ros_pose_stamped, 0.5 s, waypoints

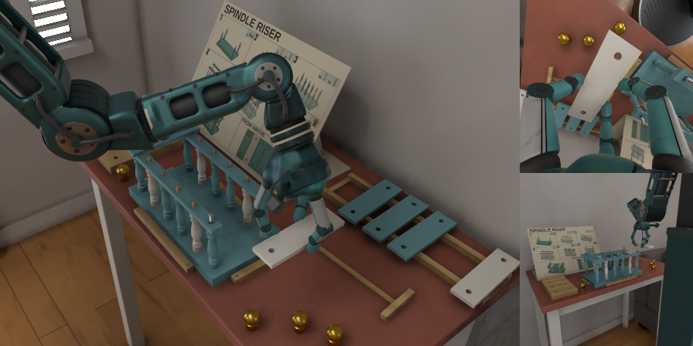R 536 -96 155, 0 1 -100, -39 92 0, 52, tips 0 -45 153, 24 14 154, -25 14 153. Base. Camera 314 -694 763, 21 76 -62, 97 -26 1
pose: {position: {x: 0.5358, y: -0.0957, z: 0.1547}, orientation: {x: -0.200, y: 0.980, z: 0.002, w: 0.001}}
gripper: {position: 0.0516}
thumb: {thumb_x: 0.0000, thumb_y: -0.0453, thumb_z: 0.1529}
index: {index_x: 0.0245, index_y: 0.0141, index_z: 0.1535}
middle: {middle_x: -0.0248, middle_y: 0.0143, middle_z: 0.1531}
base: {forward: 0.0000, left: 0.0000, turn_left: 0.000}

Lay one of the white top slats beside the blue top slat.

pose: {position: {x: 0.5364, y: -0.0957, z: 0.1544}, orientation: {x: -0.200, y: 0.980, z: 0.002, w: 0.000}}
gripper: {position: 0.0366}
thumb: {thumb_x: 0.0000, thumb_y: -0.0377, thumb_z: 0.1518}
index: {index_x: 0.0217, index_y: 0.0122, index_z: 0.1527}
middle: {middle_x: -0.0211, middle_y: 0.0125, middle_z: 0.1521}
base: {forward: -0.1204, left: 0.0003, turn_left: -0.005}
